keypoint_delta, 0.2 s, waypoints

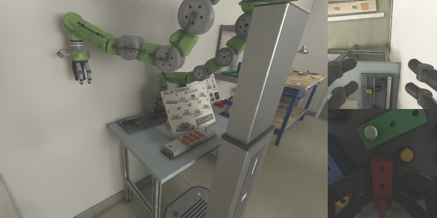R 12 510 1191, 0 100 0, -86 0 -51, 23, tips 18 -19 146, 18 19 147, -18 19 147, -18 -19 146. L -407 207 816, 0 100 0, -64 0 77, 68, tips 19 42 147, 18 -42 146, -18 -42 147, -18 41 146. Base. Camera 551, 2 40 92, 100 -4 0

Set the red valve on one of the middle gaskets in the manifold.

R500500500485499491514499509t500514494i500477490m500477490r500522490 L500500500503500496497500503t500500500i500500500m500501500r500500500
